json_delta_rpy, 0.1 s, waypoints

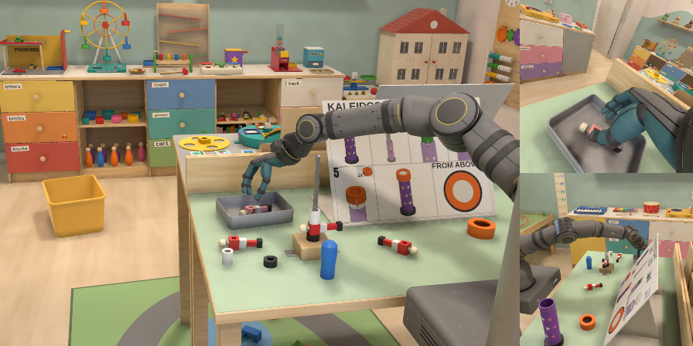R 583 380 66, -16 36 -92, 91 41 0, 32, tips 13 16 105, 17 62 106, 3 61 105. Base. Camera -609 614 547, 92 -19 -34, -20 -98 3

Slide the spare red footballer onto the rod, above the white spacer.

{"arm": {"position": {"x": -21.8, "y": -21.6, "z": 23.5}, "rotation": {"roll": 0.1, "pitch": 0.3, "yaw": 9.3}, "grip": 0.39, "thumb": {"thumb_x": 0.2, "thumb_y": 0.2, "thumb_z": 0.0}, "index": {"index_x": 0.6, "index_y": -0.3, "index_z": -0.2}, "middle": {"middle_x": 0.0, "middle_y": 0.3, "middle_z": 0.0}}, "base": {"forward": 0.6, "left": -0.8, "turn_left": 0.0}}
